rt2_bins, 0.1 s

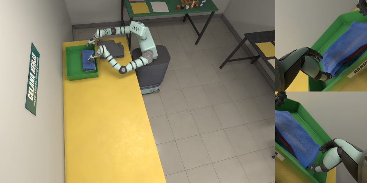R 718 -73 136, 8 0 -100, 100 1 8, 50, tips 13 8 104, 18 70 105, 3 71 105. L 718 136 137, 9 0 -100, -100 0 -9, 51, tips 13 -8 105, 18 -71 106, 3 -71 105. Base. Camera 645 1338 1532, -19 -46 -87, -97 24 9

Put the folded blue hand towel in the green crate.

0 128 127 136 127 130 128 98 128 128 128 128 128 128 128 128 128 128 129 136 127 129 128 95 128 128 128 128 128 128 128 128 128 128 128 128
